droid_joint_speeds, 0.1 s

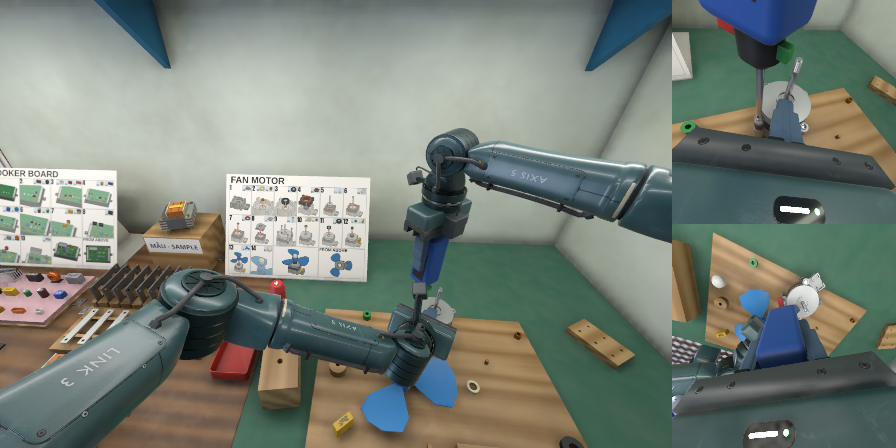R joints 97 29 -95 77 -84 90 14, 541 -150 241, 0 0 -100, 57 -82 0, 42. L joints 72 -5 -112 77 2 -52 99, 532 -178 98, 78 -45 -44, -50 -86 -1, 0. Torso joints 437. Base. Camera 114 6 586, 84 4 -54, 5 -100 0

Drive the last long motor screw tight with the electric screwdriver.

[0.00, -0.05, 0.00, -0.04, 0.00, 0.00, 0.01, 0.71, 0.00, 0.00, 0.00, 0.00, 0.00, 0.00, 0.00, 1.00, 0.000, 0.000, 0.000, 0.00]
